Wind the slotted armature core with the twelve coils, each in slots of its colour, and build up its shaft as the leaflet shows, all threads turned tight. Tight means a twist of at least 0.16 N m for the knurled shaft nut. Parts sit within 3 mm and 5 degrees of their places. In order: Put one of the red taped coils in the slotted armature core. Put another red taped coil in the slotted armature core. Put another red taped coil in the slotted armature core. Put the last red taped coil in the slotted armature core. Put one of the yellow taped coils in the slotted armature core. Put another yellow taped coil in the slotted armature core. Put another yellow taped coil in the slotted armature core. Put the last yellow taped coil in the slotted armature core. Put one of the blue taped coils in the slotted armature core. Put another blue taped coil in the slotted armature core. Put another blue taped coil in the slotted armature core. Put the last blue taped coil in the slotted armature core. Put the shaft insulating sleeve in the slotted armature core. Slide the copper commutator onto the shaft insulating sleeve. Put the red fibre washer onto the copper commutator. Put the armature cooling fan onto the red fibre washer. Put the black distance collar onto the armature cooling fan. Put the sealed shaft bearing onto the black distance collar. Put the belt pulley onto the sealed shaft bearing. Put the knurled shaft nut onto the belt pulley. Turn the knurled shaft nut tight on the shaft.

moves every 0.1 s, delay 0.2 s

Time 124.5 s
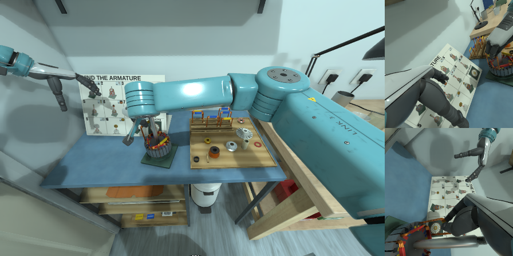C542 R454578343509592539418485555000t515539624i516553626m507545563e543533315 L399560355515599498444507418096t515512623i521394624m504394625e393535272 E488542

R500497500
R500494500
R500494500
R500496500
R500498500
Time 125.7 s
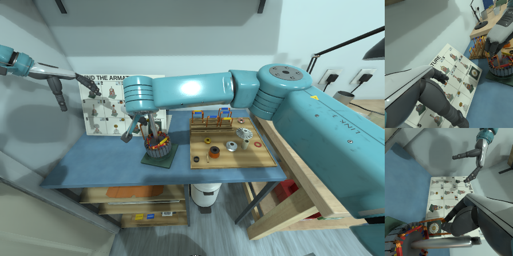C542 R454576343509592539418485555000t515538624i516553626m507545563e544532315 L399560355515599498444507418096t515512623i521394624m504394625e393535272 E488542

R499502499
R500503500500501499500
R500504500
R500505500
R500505500
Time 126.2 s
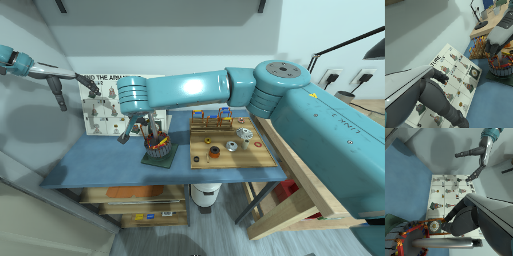C542 R454576343514591539418488556000t515538624i516553626m507545563e541530314 L399560354515599498443507418096t515512623i521394624m504394625e393535272 E488542

R500504500
R500503500
hold
hold
hold
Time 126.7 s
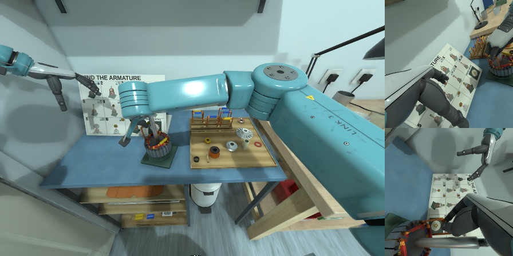C542 R454579343514591539419488557000t515538624i516553626m507545563e541532314 L399560354515599498444507418096t515512623i521394624m504394625e393535272 E488542

R500504500
R500509500
R500516500
R500521500
R500521500
R500518500
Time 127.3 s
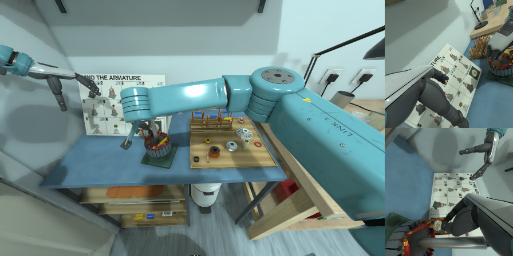C542 R454583343514591539418488557000t515538624i516553626m507545563e541534314 L399560354515599498444507418096t515512623i521394624m504394625e393535272 E488542

R500513500
R500508500
hold
hold
hold
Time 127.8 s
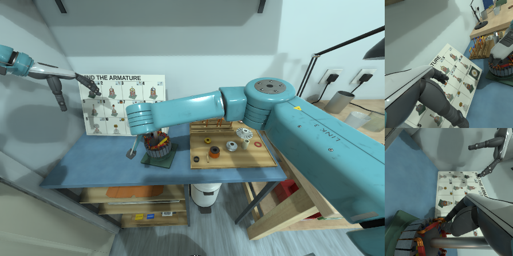C542 R454591343514591539418488557000t515538624i516553626m507545563e540539314 L399560354515599498443506418096t515512623i521394624m504394625e393535272 E488542

Rt501504499i501496499
Rt501500500i500499500
Rt500499500i500501500
Rt500498500i500501500
Rt500498500i500502500
Rt500497500i500503500
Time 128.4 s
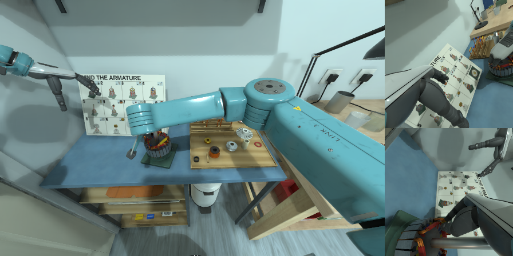C542 R454591343514591539418488557000t515537624i516554626m507545563e540539314 L399560354515599498444507418096t515512623i521394624m504394625e393535272 E488542

Rt500495500i499506499m500498503
Rt500497500m500499503
Rt500499500m500499507
hold
hold
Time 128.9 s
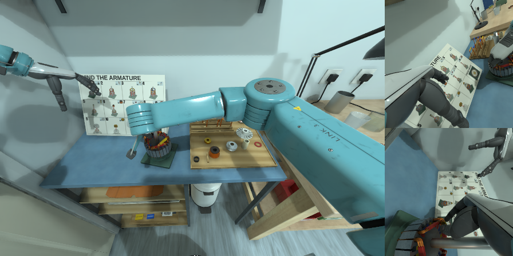C542 R454591343514591539418488557005t515532624i516560625m507544566e540539314 L399560354515599498444507418096t515512623i521394624m504394625e393535272 E488542

R500499500m500500502
R500497499m500500502
R500493499
R498489496m499500502e498490499
R496486492m499500502
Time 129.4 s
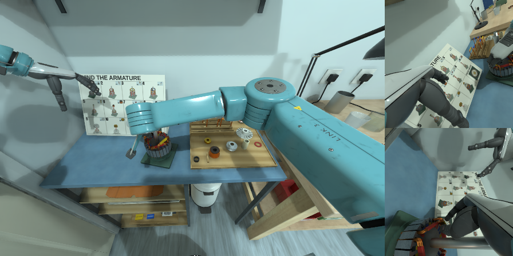C542 R454590342514591539418488557005t515533624i515561625m507543571e540539314 L399560354515599498444507418096t515512623i521394624m504394625e393535272 E488542

R498486484501501500500
R502486478501503500500
R509487472501505500500m500500501
R517488467501507499500
R525490469502509499500e504486499
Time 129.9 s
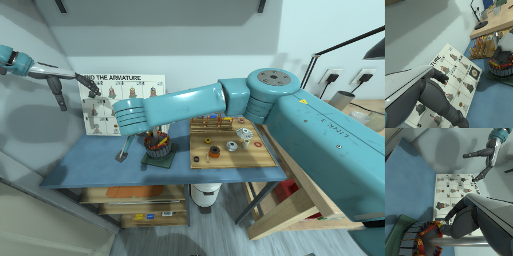C542 R454583335515591540420487559005t515533624i515561625m506543574e539534314 L399560354515599498443507418096t515512623i521394624m504394625e393535272 E488542

R531492475502510499500
R536495487502512499500
R539498501502513499500
R542501517503514498500
R545503530503515498500e529499504
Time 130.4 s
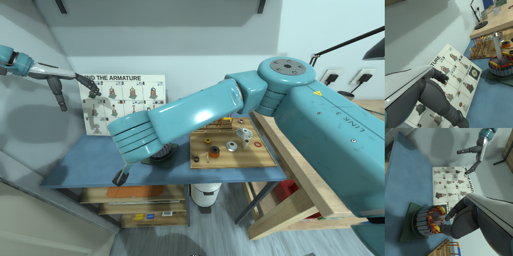C542 R470579323522589540431485571004t515533624i515561625m506543574e543529314 L399560355515599498444507418096t515512623i521394624m504394625e393535272 E488542

R546505537503515498500e534500504
R546504539503515498500e532500502
R546504539503515498500
R546504539503515498500
R546505539502515498500
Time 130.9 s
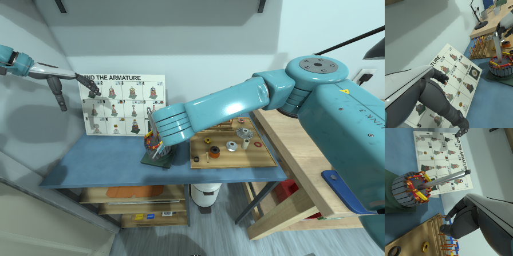C542 R494580340535586537452482586004t515533624i515561625m506543574e558529316 L399560354515599498443506418096t515512623i521394624m504394625e393535272 E488542

R546505540502515498500e525504498
R545505540503515498500e522501497
R545505540503514498500e518502497
R545505539503514498500e516504497
R544506538503514497500e512506498
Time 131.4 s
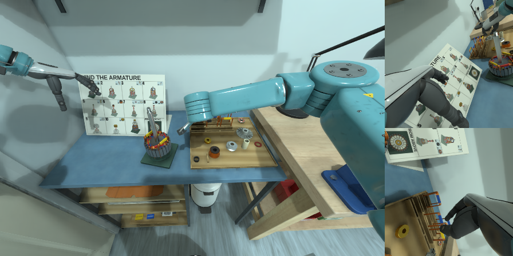C542 R519582361547583530477479595004t515533624i515561625m506543574e572531315 L399559354515599498444507418096t515512623i521394624m504394625e393535272 E488542

R538507533502512497500e507506499
R530509526501510498500
R520509518501507499500
R510508509
R504506503501501500500
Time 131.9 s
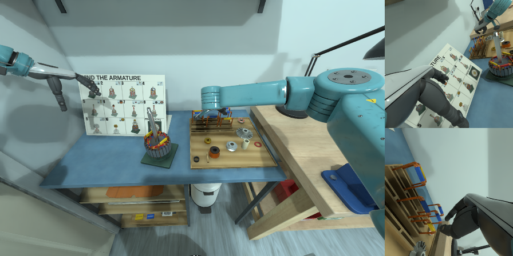C542 R539586378556580521497477597004t515533624i515561625m506543574e578534315 L399560354515599498444506418096t515512623i521394624m504394625e393535272 E488542

hold
R500501501
hold
R500500500
hold
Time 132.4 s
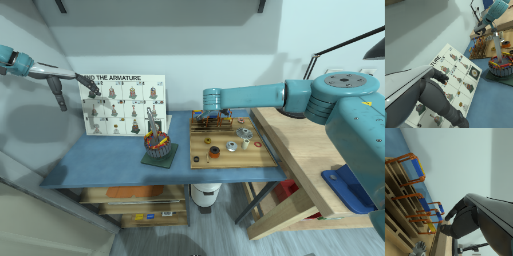C542 R541588380556580520499476597004t515533624i515561625m506543574e578536315 L399560354515599498444507418096t515512623i521394624m504394625e393535272 E488542

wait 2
R500503500
R500506500
R500511500
R500515500
R500517499500500499500
R500516499t500503500i500498500
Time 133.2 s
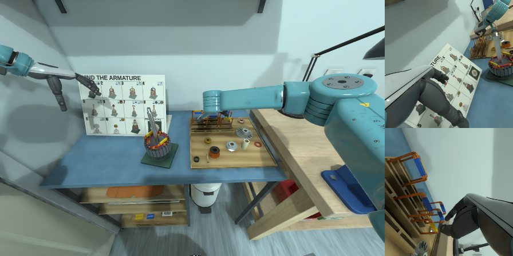C542 R541591380556580520499476597004t515533624i515561625m506543574e578537315 L399560354515599498443507418096t515512623i521394624m504394625e393535272 E488542

R500513500t500505500i501496500
R500508500
R500504500t500504500i501496500
R500502500t500504500i500496500
Rt500504500i500496500
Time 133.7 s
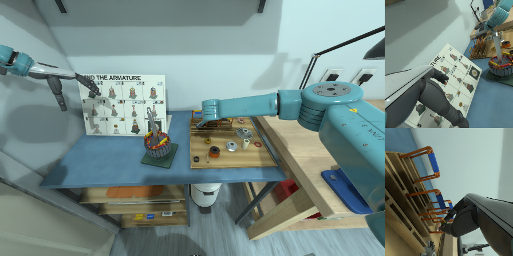C542 R541598379557580520499476597000t515537624i516558625m506543574e576541315 L399560354515599498443506418096t515512623i521394624m504394625e393535272 E488542

Rt499500500i500499500
R500497500t500504498i500496498m500500499
R500493500t501508497i501492497m500500497e500494500
R500485500t501510496i501491496e502489499
R500478500m500500497e503487499
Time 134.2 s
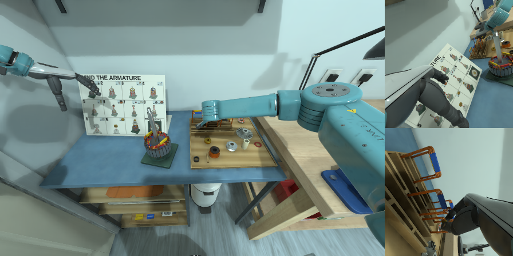C542 R541598379557580520499476597000t515538625i516556625m506543574e576541315 L399560354515599498444507418096t515512623i521394624m504394625e393535272 E488542

R500470500m500500497e504483498
R500465500t501509497m500500497
R500460500m500500497
R500462500m500500497
R500470500
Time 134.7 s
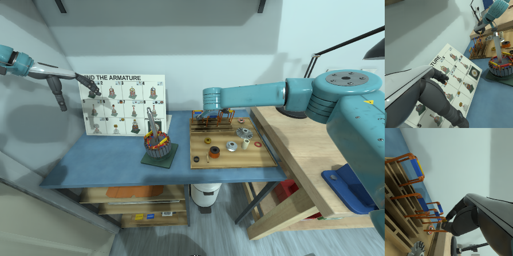C542 R541585379557580521499476597000t515540624i516555625m506544569e578534314 L399560354515599498443507418096t515512623i521394624m504394625e393535272 E488542

R500480500m500500497
R500490500
Rm500500497
hold
hold
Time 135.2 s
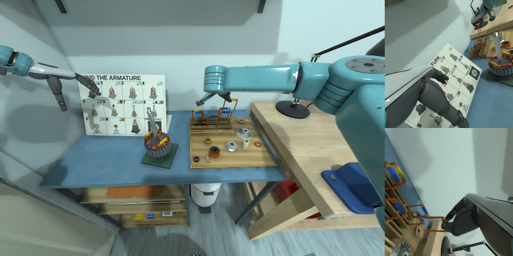C542 R541572379557580520499476597000t515540624i516555625m506544566e579528313 L399560354515599498444507418096t515512623i521394624m504394625e393535272 E488542

R499498499500498500500i501492498m500501498
R497494496500496500500t501508498i501493498
R492492490500492500500t501507498
R486492485500486500500e511492495
R480493478499479500500e515491493
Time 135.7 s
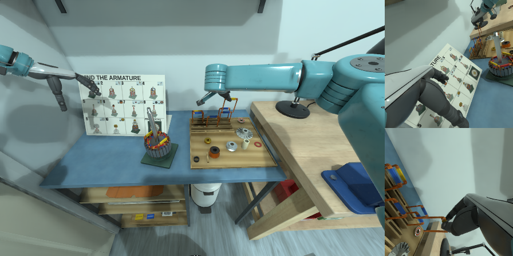C542 R540570378556580523495476597000t515540624i516555625m506545562e580528313 L399560354515599498443507418096t515512623i521394624m504394625e393535272 E488542

R475495472499474499500i501494498e520492491
R472496469499471499500
R471498467499470499500
R471499467499469500500
R471499468499468500500
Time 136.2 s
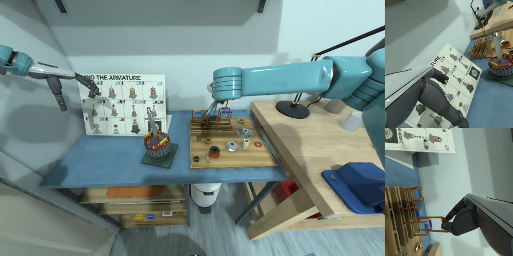C542 R527567366542579544454477586000t515540624i516555625m506545562e588524309 L399559354515599498443507418096t515512623i521394624m504394625e393535272 E488542

R471498468499468499500e516499491
R471499468500469499500e514498492
R471499468500469499500e513499493
R471499469499468499500e511500494
R471498470499468500500e507498496
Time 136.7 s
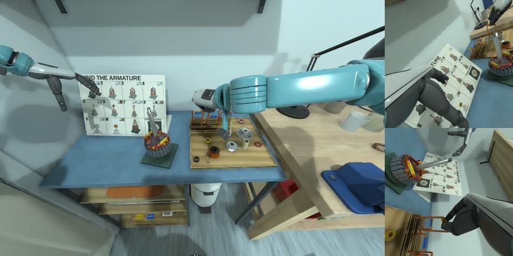C542 R511566349514579560414479547000t515540624i516555625m506545562e597524305 L399560354515599498443507418096t515512623i521394624m504394625e393535272 E488542

R471499470500468500500
R471499470500468500500
R471498471500468499500
R471498471500469499500
R471499473500470500500
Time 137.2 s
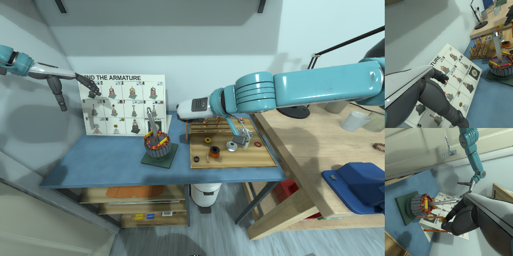C542 R494566332480579558402481492000t515540624i516555625m506545562e600523303 L399560354515599498443506418096t515512623i521394624m504394625e393535272 E488542

R472500480500472500500e479491508
R473500487501475500500e480514516
R472503495501477500500e479532520
R471506503500478500500
R470508513500480500500
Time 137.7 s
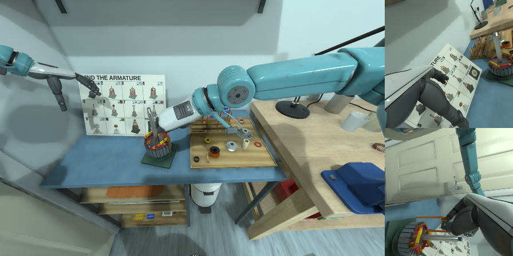C542 R479566321455579542418482446000t515540624i516555625m506545562e591520307 L399560355515599498444506418096t515512623i521394624m504394625e393535272 E488542

R470510520501483501500
R474510520501487501500
R479510517501490501500
R486508512501493500500
R492506507
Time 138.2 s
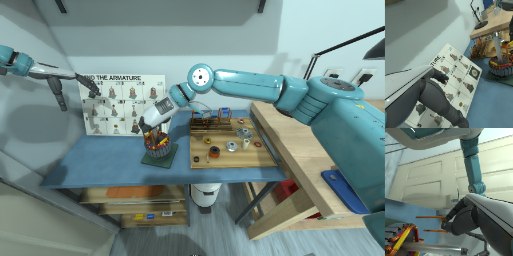C542 R463570328444579526439482423000t515540624i516555625m506545562e573539316 L399560354515599498444506418096t515512623i521394624m504394625e393535272 E488542

hold
R499501501
hold
hold
hold
R501501499501499500500
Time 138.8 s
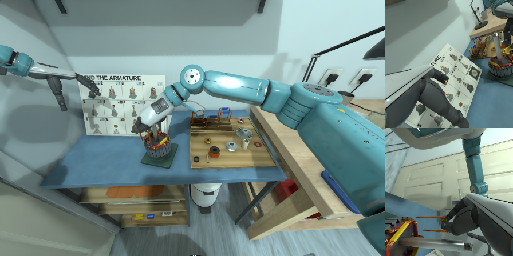C542 R460572330443578525442483420000t515540624i516555625m506545562e566542317 L399560354515599498444507418096t515512623i521394624m504394625e393535272 E488542

R502502499501497501500
R502503499
R501505500
R500506501
R501507502e500500500
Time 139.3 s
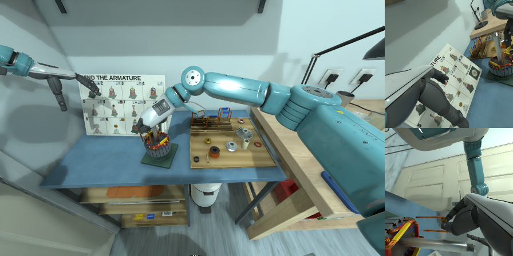C542 R461573330442578524444483419000t515540624i516555625m506545562e567543317 L399560354515599498443506418096t515512623i521394624m504394625e393535272 E488542

R502506503
R502505503
R501505502
R501504501
R500505500
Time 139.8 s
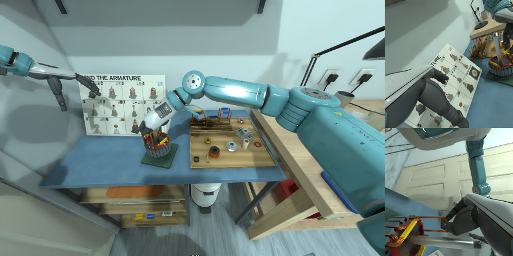C542 R461577331442578524444483419000t515540624i516555625m506545562e567545317 L399560355515599498444507418096t515512623i521394624m504394625e393535272 E488542

R500505500
R500504500
R500502500
hold
hold
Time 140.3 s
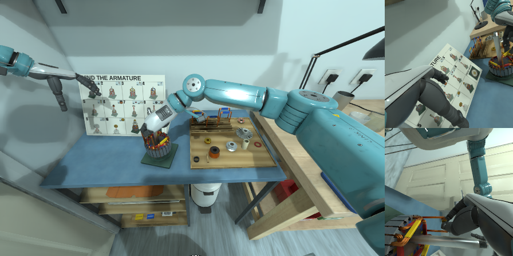C542 R462579331442578524444483419000t515540624i516555625m506545562e567546317 L399560355515599498443506418096t515512623i521394624m504394625e393535272 E488542

R500504500
R500509500
R500516500
R500521500
R500521500
R500518500
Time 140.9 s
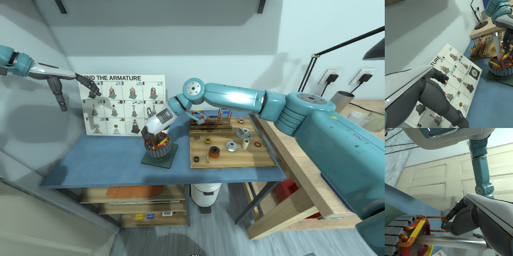C542 R461583331442578524444483419000t515540624i516555625m506545562e567549316 L399560355515599498443507418096t515512623i521394624m504394625e393535272 E488542

R500513500
R500508500e500500500
Re500497501
hold
hold
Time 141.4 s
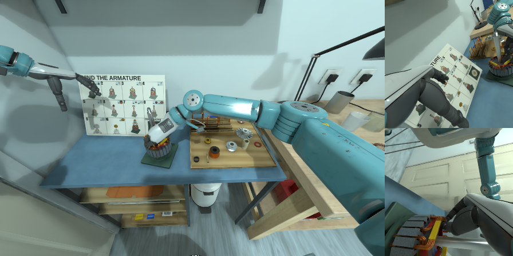C542 R461591331442578524444483419000t515540624i516555625m506545562e567553316 L399560355515599498443506418096t515512623i521394624m504394625e393535272 E488542

hold
Rt500503499i500497499
Rt501500500i500499500
Rt500499500i500501500
Rt500498500i500502500
Rt500498500i500502500
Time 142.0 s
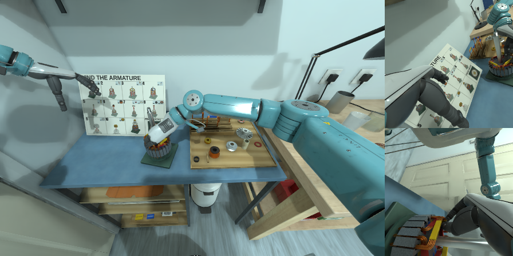C542 R461591331442578524444483419000t515539624i516555625m506545562e567552316 L399560354515599498443507418096t515512623i521394624m504394625e393535272 E488542

Rt500497500i500503500
Rt500496500i499503500m500500501
Ri499503500m500499505
Rm500499504
Rm500499507
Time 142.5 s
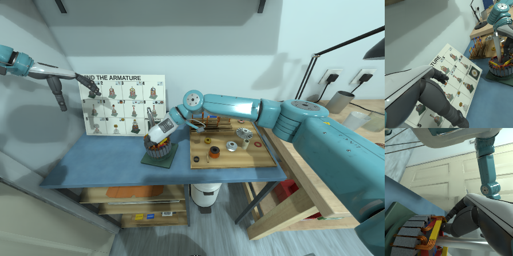C542 R461591331442578524444483419001t515535624i516558625m506545562e567552316 L399560354515599498444507418096t515512623i521394624m504394625e393535272 E488542

R500499500t500499500
R500498500
R501496500m500500502
R502493499m500500502
R505489498m500500502
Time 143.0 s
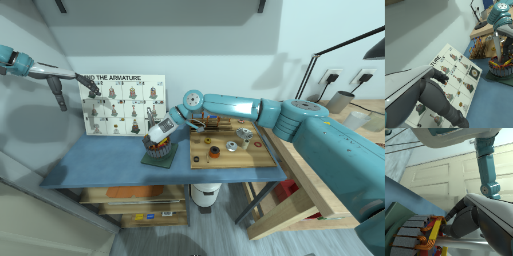C542 R461591331442578524444483419004t515533624i515561625m506544570e567552316 L399560354515599498444507418096t515512623i521394624m504394625e393535272 E488542

R510485498500501499500m500500502
R516484500500503498500m500500502
R520486504499507497500m500500502
R522489511497511495500
R522490518496515493500e516477497
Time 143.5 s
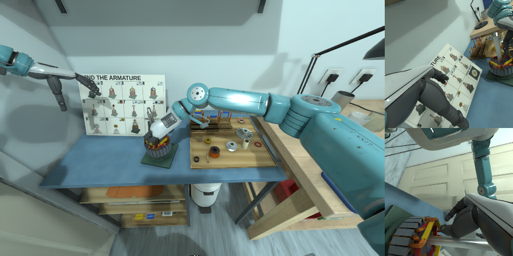C542 R466585331443578525442484420004t515533624i515561625m506543573e571548316 L399560354515599498443507418096t515512623i521394624m504394625e393535272 E488542

R521490523495519492500e513474497
R520491525494521492500e509475497
R519493527492522492500e505477497
R518494528491523492500e502478497
R516496527491524493500e498479498
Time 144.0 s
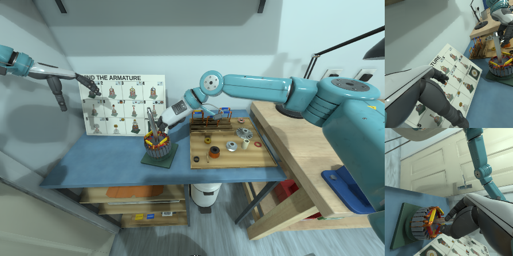C542 R478580341462587533420487441004t515533624i515561625m506543574e579537315 L399560354515599498444507418096t515512623i521394624m504394625e393535272 E488542

R514499526490525494500
R513500525489526494500
R512502524488527495500
R511503525488527497500
R511503525487527498500e489490500
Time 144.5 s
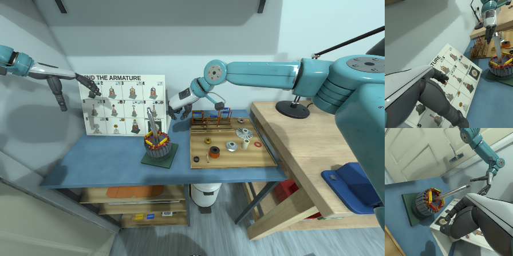C542 R487578355487595527402491484004t515533624i515561625m506543574e578527313 L399560354515599498444506418096t515512623i521394624m504394625e393535272 E488542

R512503525487528499500e488489500
R513502525487528501500
R513503525488528502500
R514504525488528503500
R514504525488528505500
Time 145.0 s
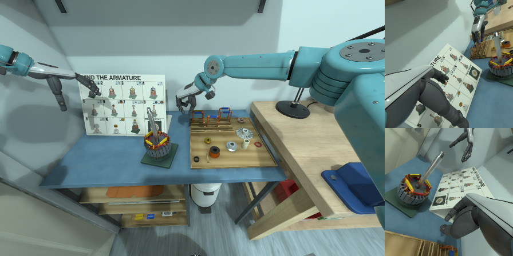C542 R494580367499600506407497535004t515533624i515561625m506543574e573522314 L399560354515599498443506418096t515512623i521394624m504394625e393535272 E488542

R514504525489528506500e494501501
R514503525489529507500e494501501
R515503524490529508500e497502501
R516505524491529509500e499503501
R516504524493529510500e501501500
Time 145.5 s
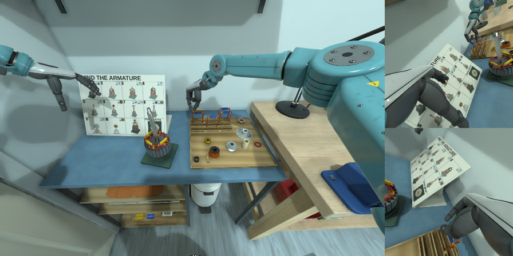C542 R500582380487598486437503577004t515533624i515561625m506543574e569524314 L399560355515599498444507418096t515512623i521394624m504394625e393535272 E488542

R515504522494528511500e503504501
R515506521495528511500e505506501
R513508519496525510500e503506501
R510509515498520509500e504506501
R507508510499513506500e504506500
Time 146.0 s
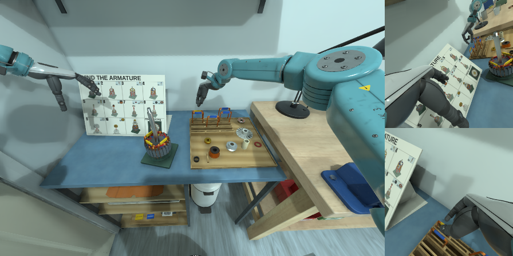C542 R508584392461591486483508598004t515533624i515561625m506543574e570526315 L399560354515599498444507418096t515512623i521394624m504394625e393535272 E488542

R504508505499507503500
R501506502500503501500
hold
R500500500500501500500
R500500501
